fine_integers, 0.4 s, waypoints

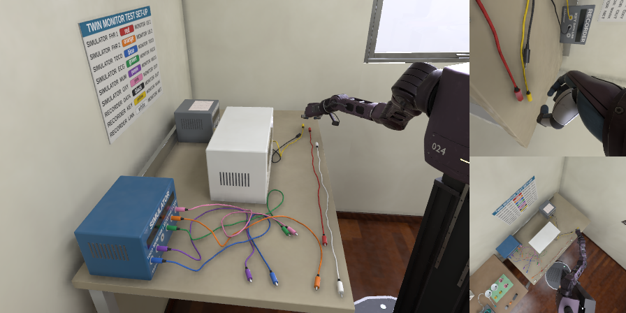R -54 -768 67, -38 -65 -66, 86 -51 0, 12, tips 14 22 91, 14 56 92, 6 37 62, -8 34 56, -18 33 50. Base. Camera 781 390 666, -31 -81 -49, -92 38 -4
-5399,-76780,6718,22010,12605,-10018,1172,1421,2244,9064,1421,5648,9210,559,3705,6210,-830,3359,5556,-1828,3278,4990,0,0,0

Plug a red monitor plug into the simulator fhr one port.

-5769,-77028,840,21910,12750,-9942,1182,1390,2227,9067,1410,5650,9205,559,3680,6170,-833,3352,5558,-1784,3275,4926,2,8,0
